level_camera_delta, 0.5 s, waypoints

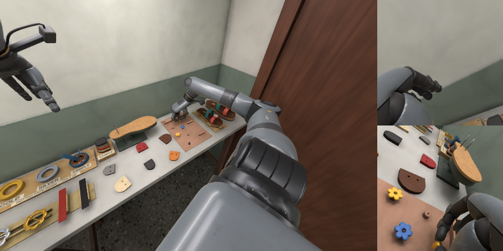R -59 514 576, -7 100 -2, -94 -7 -35, 0, tips 17 33 107, 25 55 109, 6 44 66, -13 41 59. L -393 199 310, 0 100 0, 77 0 -64, 96, tips 17 13 122, 29 -106 123, 6 -107 125, -18 -107 121. Camera 538, 0 70 72, 100 0 0

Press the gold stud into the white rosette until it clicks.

R580455499500500500501t501503499i500496498m500501499r500501499 L500500500
